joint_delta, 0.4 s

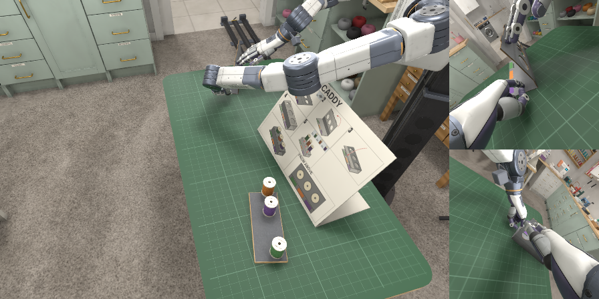R joints 65 8 -81 95 33 -81 65, 520 111 894, -1 -1 -100, 94 34 -1, 30, tips 56 104 74, 27 144 97, 5 154 101, -17 145 98, -40 122 85. L joints 70 33 -95 45 -48 57 111, 638 225 787, -16 -8 -98, -41 91 -1, 0, tips 33 -78 94, 29 -112 121, 5 -40 64, -10 -38 59, -22 -38 55. Torso joints 699. Base. Camera 291 1112 1593, 24 -60 -76, -93 -37 0

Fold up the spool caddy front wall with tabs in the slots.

R503477507419504546462501t500500500m499502497r500500500 L500491489491489500508500t500500501i496512504m500500500r500500500l500500500 B500500500
